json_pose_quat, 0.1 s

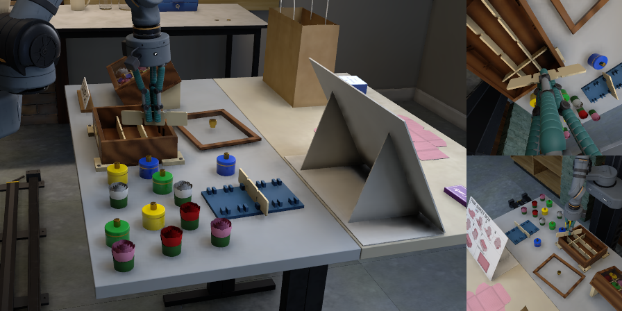R 454 116 914, 7 -1 -100, 99 15 6, 9. Base. Camera 231 -1197 1435, 28 86 -42, 96 -29 5
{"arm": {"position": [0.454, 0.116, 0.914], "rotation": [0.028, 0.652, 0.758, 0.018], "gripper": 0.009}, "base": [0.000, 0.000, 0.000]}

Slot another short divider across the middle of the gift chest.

{"arm": {"position": [0.438, 0.150, 0.914], "rotation": [0.030, 0.590, 0.806, 0.017], "gripper": 0.000}}
